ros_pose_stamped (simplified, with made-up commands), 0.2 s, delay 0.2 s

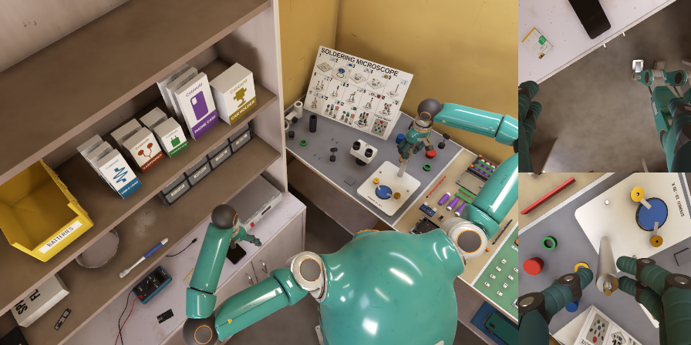R 460 -281 183, 0 1 -100, -12 99 1, 24, tips 0 -21 145, 12 20 147, -12 20 146. L 223 421 205, 0 0 -100, 0 -100 0, 126, tips 0 75 145, 12 -74 147, -12 -74 147. Base. Camera -253 332 1350, 55 -3 -84, -19 -98 -9
right_pose: {position: {x: 0.4598, y: -0.2812, z: 0.1831}, orientation: {x: 0.059, y: -0.998, z: -0.005, w: 0.002}}
right_gripper: {position: 0.0235}
right_thumb: {thumb_x: 0.0000, thumb_y: -0.0205, thumb_z: 0.1453}
right_index: {index_x: 0.0115, index_y: 0.0200, index_z: 0.1466}
right_middle: {middle_x: -0.0115, middle_y: 0.0201, middle_z: 0.1461}
left_pose: {position: {x: 0.2232, y: 0.4210, z: 0.2048}, orientation: {x: 1.000, y: 0.000, z: -0.001, w: 0.001}}
left_gripper: {position: 0.1261}
left_thumb: {thumb_x: 0.0000, thumb_y: 0.0751, thumb_z: 0.1455}
left_index: {index_x: 0.0115, index_y: -0.0740, index_z: 0.1466}
left_middle: {middle_x: -0.0115, middle_y: -0.0740, middle_z: 0.1466}
base: {forward: 0.0000, left: 0.0000, turn_left: 0.000}

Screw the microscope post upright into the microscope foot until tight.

right_pose: {position: {x: 0.4611, y: -0.2801, z: 0.1836}, orientation: {x: 0.504, y: -0.864, z: -0.004, w: -0.002}}
right_gripper: {position: 0.0250}
right_thumb: {thumb_x: 0.0000, thumb_y: -0.0212, thumb_z: 0.1455}
right_index: {index_x: 0.0115, index_y: 0.0201, index_z: 0.1464}
right_middle: {middle_x: -0.0115, middle_y: 0.0205, middle_z: 0.1459}
left_pose: {position: {x: 0.2233, y: 0.4209, z: 0.2049}, orientation: {x: 1.000, y: 0.000, z: -0.001, w: 0.001}}
base: {forward: 0.0000, left: 0.0001, turn_left: 0.000}
